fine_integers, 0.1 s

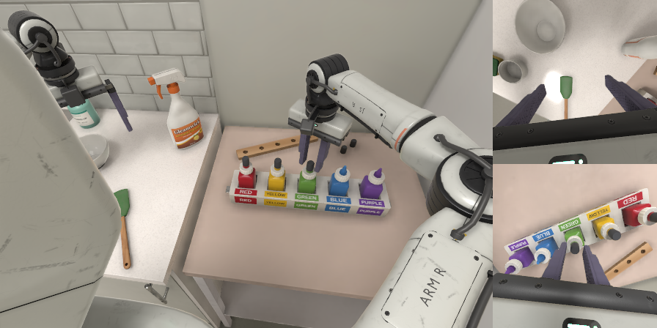R 563 -277 1011, 2 -1 -100, 52 86 0, 35. L 537 261 1098, 0 0 -100, 64 -77 0, 128. Base. Camera 98 -192 1538, 64 12 -76, 12 -99 -6
56346,-27691,101062,8377,30035,-69,3505,53745,26142,109782,-29492,-10757,-10,12800,0,0,0

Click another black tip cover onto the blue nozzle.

58781,-29404,102169,8187,29347,-393,3505,53691,26155,109803,-29495,-10757,-17,12800,-17,-3,1
